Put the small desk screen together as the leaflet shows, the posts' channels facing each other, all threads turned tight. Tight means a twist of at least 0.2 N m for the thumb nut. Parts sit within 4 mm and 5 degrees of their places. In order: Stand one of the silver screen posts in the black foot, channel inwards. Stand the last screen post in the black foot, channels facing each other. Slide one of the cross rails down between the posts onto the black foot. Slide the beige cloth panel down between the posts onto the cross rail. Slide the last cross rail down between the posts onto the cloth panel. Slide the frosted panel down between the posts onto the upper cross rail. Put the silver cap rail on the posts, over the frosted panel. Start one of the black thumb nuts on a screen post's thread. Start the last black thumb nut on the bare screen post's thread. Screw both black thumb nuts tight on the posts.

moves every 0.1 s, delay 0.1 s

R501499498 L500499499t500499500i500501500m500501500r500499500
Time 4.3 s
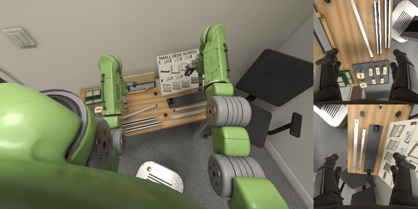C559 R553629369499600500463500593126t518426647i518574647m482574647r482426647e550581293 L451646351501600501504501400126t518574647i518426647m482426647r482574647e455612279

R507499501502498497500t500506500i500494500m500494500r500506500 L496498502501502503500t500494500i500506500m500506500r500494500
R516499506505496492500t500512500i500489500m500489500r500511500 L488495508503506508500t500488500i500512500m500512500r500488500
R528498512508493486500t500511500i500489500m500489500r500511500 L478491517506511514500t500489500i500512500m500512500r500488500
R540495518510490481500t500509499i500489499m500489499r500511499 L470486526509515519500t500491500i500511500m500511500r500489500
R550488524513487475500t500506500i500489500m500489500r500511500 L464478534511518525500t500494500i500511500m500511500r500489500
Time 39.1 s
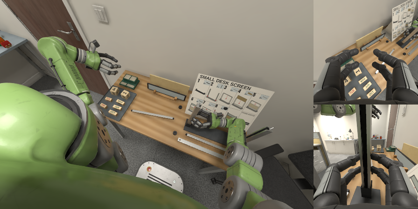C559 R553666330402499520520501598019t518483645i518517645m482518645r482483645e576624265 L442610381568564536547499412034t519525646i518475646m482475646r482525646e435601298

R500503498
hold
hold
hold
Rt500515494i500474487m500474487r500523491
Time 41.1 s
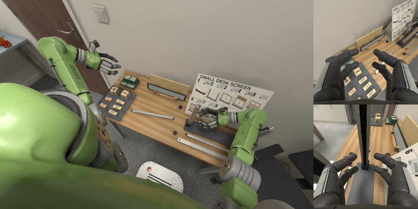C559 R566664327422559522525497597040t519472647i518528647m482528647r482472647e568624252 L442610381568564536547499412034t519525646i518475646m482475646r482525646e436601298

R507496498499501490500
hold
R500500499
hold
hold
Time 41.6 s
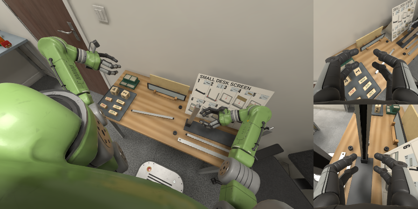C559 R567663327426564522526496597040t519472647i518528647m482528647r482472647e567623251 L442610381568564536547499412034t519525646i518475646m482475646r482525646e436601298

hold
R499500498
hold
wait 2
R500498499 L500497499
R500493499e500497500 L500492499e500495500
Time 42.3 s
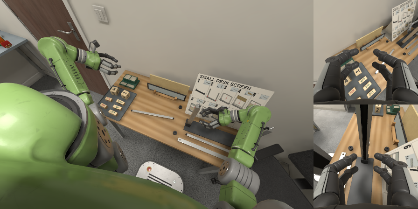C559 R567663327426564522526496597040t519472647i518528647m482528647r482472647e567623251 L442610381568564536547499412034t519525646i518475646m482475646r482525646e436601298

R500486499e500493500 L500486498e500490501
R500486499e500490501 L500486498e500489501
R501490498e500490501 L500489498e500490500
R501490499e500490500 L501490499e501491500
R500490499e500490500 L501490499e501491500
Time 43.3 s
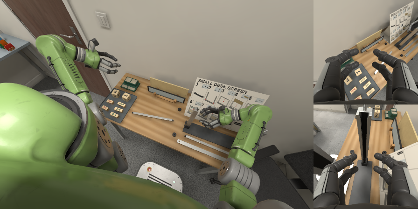C559 R566662327426564522526496597040t519472647i518528647m482528647r482472647e567623251 L442608381568564536547499412034t519525646i518475646m482475646r482525646e435599298

R501490499e500490501 L501489499e500491501
R500491500e500491501 L501491499e501492500
R500491499e500491500 L500491498e501492500
R500490499e500490500 L500490498e500491500
R500489498e500490500 L500489499e500490500
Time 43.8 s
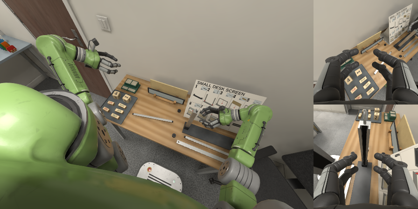C559 R566662327426564522526496597040t519472647i518528647m482528647r482472647e567623251 L442608381568564536547499412034t519525646i518475646m482475646r482525646e435599298

R500489498e500490500 L500489499e500490501
R501490499e500490500 L501489498e500491500
R501490499e500490501 L501489498e501491500
R500490499e500490500 L500489499e500491500
R500490499e500491500 L500490499e500491501
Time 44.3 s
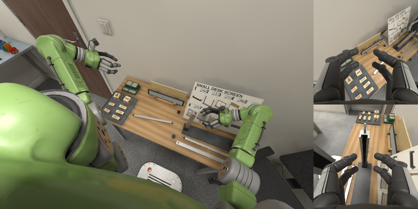C559 R567662327426564522526496597040t519472647i518528647m482528647r482472647e567623251 L442608381568564536547499412034t519525646i518475646m482475646r482525646e435599298

R500491499e500491501 L500490498e500491500
R500491499e500491500 L500490498e501491500
R500490499e500491500 L500490498e500491500
R501490498e500491500 L501491499e500492500
R501491498e500491500 L501491499e500492501
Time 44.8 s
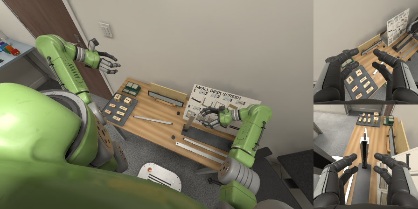C559 R566662327426564522526496597040t519472647i518528647m482528647r482472647e567623251 L442608381568564536547499412034t519525646i518475646m482475646r482525646e436599298

R500491499e500491500 L500490499e500492500
R500491499e500491501 L500490498e500491500
R500490499e500491501 L500490498e500491500
R500491499e500491500 L500491498e500492500
Re500493500 L500494499e501494500
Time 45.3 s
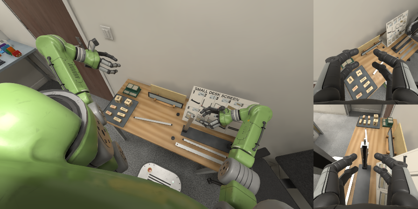C559 R566662327426564522526496597040t519472647i518528647m482528647r482472647e567623251 L442608381568564536547499412034t519525646i518475646m482475646r482525646e435599298

R501498498e500496500 Le501497500
Re500498500 L501499498e501499500
R500499499 Le500501500
Re500500500 Le500500500
hold
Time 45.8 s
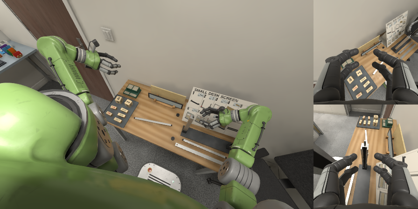C559 R566663327426564522526496597040t519472647i518528647m482528647r482472647e567623251 L442609381568564536547499412034t519525646i518475646m482475646r482525646e436600298

hold
R503509493499500496500t500503500i500497500m500496500r500503500
R507519487497501493500t500505500i500494500m500494500r500505500
R509527482495502489500t500505500
R510531479494502486500t500505500i500494500m500495500r500505500
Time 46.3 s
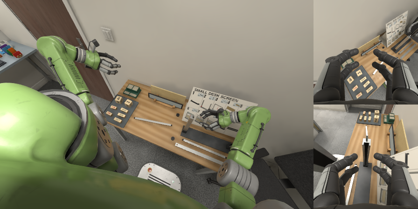C559 R569670322433571520527498596032t519477647i518524647m482523647r482476646e565626248 L442609381568564536547499412034t519525646i518475646m482475646r482525646e436600298

R510531479493503484500t500502499i500497499m500496499r500503499
R509530480493503483500t500508498i500488496m500487496r500512497
R508529481493503483500t500501500i500498500m500498500r500501500
R508529481493504483500t500505499i500492498m500493498r500507498
R508528482494504483500t500497501i500504502m500506502r500496502
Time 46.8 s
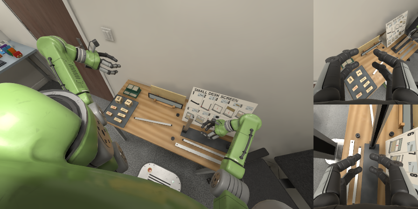C559 R574686313456589513532502595019t519482646i518516645m482515645r482483645e557633240 L442609381568564536547499412034t519525646i518475646m482475646r482525646e436600298

R509528482494503483500t500498501
R509530481494503483500
R509532480495504483500
R509536480495504483500
R509537481496503484500
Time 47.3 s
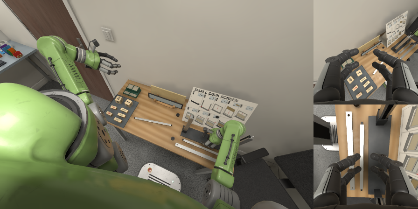C559 R580706302489599503539501592024t519480647i518519647m482520647r482480647e551638232 L442609381568564536547499412034t519525646i518475646m482475646r482525646e436600298

R506534486497502489500
R504527491499501494500
R502515496
L501499499
R500500499
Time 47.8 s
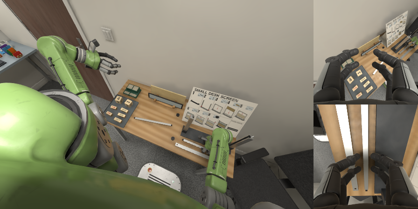C559 R582718298500600500541500591024t519480647i518519647m482520647r482480647e549641229 L442609381568564536547499412034t519525646i518475646m482475646r482525646e436600298

hold
R500500499
R499505499
R498510500500501501500
R499514500
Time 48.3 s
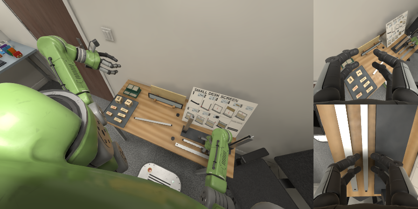C558 R582719298500600500541500591024t519480647i518519647m482520647r482480647e549641230 L442609381568564536547499412034t519525646i518475646m482475646r482525646e436600298

R500516499
R500514499
R499510499
R500506498
R500502499
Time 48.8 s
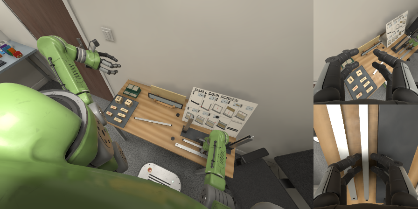C559 R581726298500600500542500591023t519480647i518518646m482519646r482480647e550642231 L442609381568564536547499412034t519525646i518475646m482475646r482525646e436600298

Ri500502500
Rt500503500i500498500m500498500r500503500
Rt500505500i500496500m500495500r500505500
Rt500505500
Rt500505500i500496500m500495500r500505500
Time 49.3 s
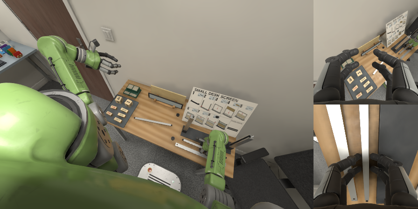C558 R582726298500600500542500591017t519483647i518516646m482517647r482483647e550642231 L442609381568564536547499412034t519525646i518475646m482475646r482525646e436600298

Rt500505500i500496500m500495500r500505500
Rt500505498i500494498m500494498r500506498
Rt500513493i500481491m500481491r500519491
Rt500521489i500470484m500470484r500529484
Rt500519490i500473485m500473485r500527485
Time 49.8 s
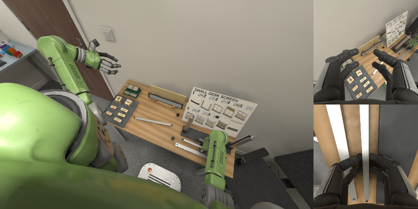C558 R581726298500600500542500591011t518487646i518513646m482513646r482487646e550642231 L442609381568564536547499412034t519525646i518475646m482475646r482525646e436600298

Rt500519490i500471484m500472484r500528485
Rt500520490m500471484
Ri500470483m500470484r500529484
Rt500521489m500470483r500530483
hold
hold
R501500499
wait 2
R505490497
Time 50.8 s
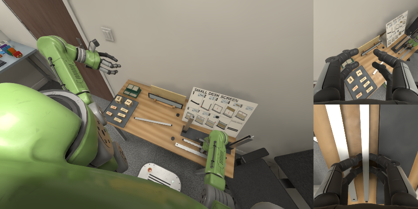C559 R582726298500600500542500591010t519487645i518513645m482513645r482487645e550642231 L442609381568564536547499412034t519525646i518475646m482475646r482525646e436600298

R511479494
R522472488501501500500
R532470482501502500500
R538470479502503500500e501499496
R540472478503505499500e501499497
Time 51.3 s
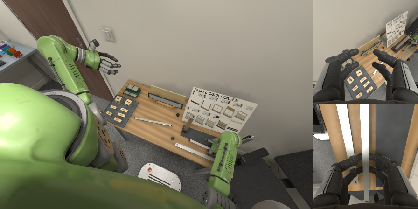C558 R594712291499600503544498590010t519487645i518513645m482513645r482487645e549640228 L442609381568564536547499412034t519525646i518475646m482475646r482525646e436600298

R541473477504507499500e502498498
R542472477505509499500e504496500
R540471477507512500500e505497500
R538469479508513500500
R535467480509514500500
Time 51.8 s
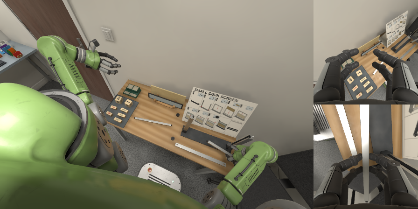C559 R618695278502599516562486577010t519487645i518513645m482513645r482487645e551639227 L442609381568564536547499412034t519525646i518475646m482475646r482525646e436600298

R531465482510515501500
R526466484510515502500
R523467487510515502500
R520468488511515503500
R518468489511515503500
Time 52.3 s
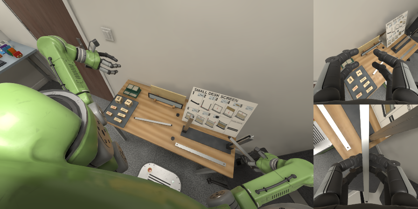C558 R630678272505594533580477555010t519487645i518513645m482513645r482487645e556635227 L442609381568564536547499412034t519525646i518475646m482475646r482525646e436600298

R516468490511515504500
R514468491511514505500
R513469492511513505500
R513469492511513506500
R512468492511513507500
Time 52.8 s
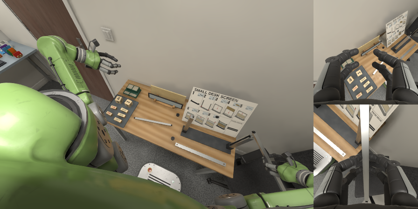C558 R639659268508585552594477523010t519487645i518513645m482513645r482487645e560629226 L442609381568564536547499412034t519525646i518475646m482475646r482525646e436600298

R512468492512513507500
R513468491512513507500
R514468491512512508500t500520490i500469482e513491496
R515467491512512508500e516492495
R516470491511512508500e515489495 Le500501500
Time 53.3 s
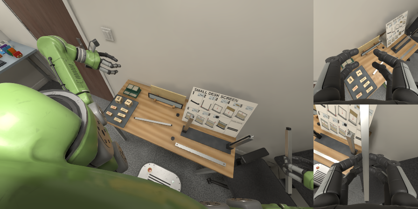C558 R646643264511574567599487498010t519487646i518513645m482513645r482487645e567624224 L442609381568564536547499412034t519525646i518475646m482475646r482525646e436600298

R515488491511511509500
R510504494510509508500
R498499506503502501500
R486487520494494494500
R478489528489489491500
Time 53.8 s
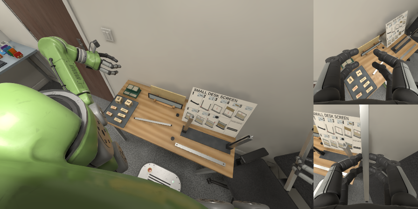C558 R647639267512569572599494490010t519487646i518513645m482513645r482487645e567623224 L442610381568564536547500412034t519525646i518475646m482475646r482525646e435601299

R476496530488488490500
R478500528488488491500
R479503526489488492500
R480504524489487493500
R481504523489487493500
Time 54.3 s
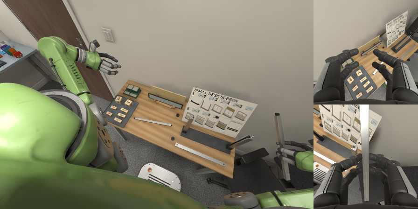C559 R636640282509582557596478516010t519487646i518513645m482513645r482487645e564623229 L442610381568564536547499412034t519525646i518475646m482475646r482525646e436601298

R480503522489487493500
R479504521489486494500
R478504519489486495500
R478504519489486495500e500501511
R478505518490486495500
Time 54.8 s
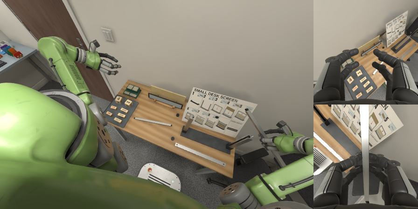C558 R624642293507592540586474545010t519487646i518513645m482513645r482487645e562622234 L442610381568564536547499412034t519525646i518475646m482475646r482525646e436601298

R478506517490485496500
R477506516489485497500
R475506516489485498500
R474506516490485498500
R473507516490485498500
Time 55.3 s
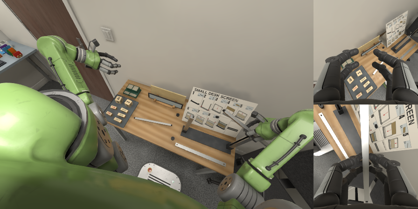C559 R611646303504598521567482572010t519487646i518513645m482513645r482487645e561620240 L442609381568564536547499412034t519525646i518475646m482475646r482525646e435601298

R472508516490485499500
R470509517490485500500
R468510517491485501500
R469511517492486501500
R475512513494490501500
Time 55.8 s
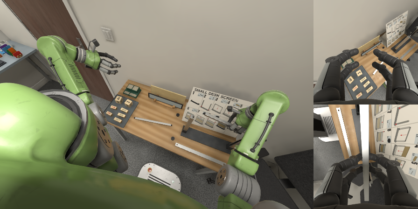C559 R595652312501600504544497590010t519487646i518513645m482513645r482487645e559616247 L442609381568564536547499412034t519525646i518475646m482475646r482525646e436601298

R483511508496494501500
R491506504
R498502500500499500500
hold
hold
